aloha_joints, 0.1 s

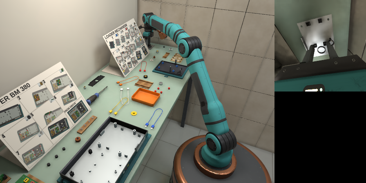R joints 12 39 53 0 88 142, 1000 -198 870, 0 0 -100, 44 -90 0, 41. Base. Camera -303 898 1613, 64 -49 -59, -60 -80 0
[0.208, 0.674, 0.933, -0.001, 1.531, 2.475, 0.37, 0.000, 0.000, 0.000]

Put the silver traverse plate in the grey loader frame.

[0.208, 0.675, 0.930, 0.000, 1.534, 2.475, 0.27, 0.000, 0.000, 0.000]
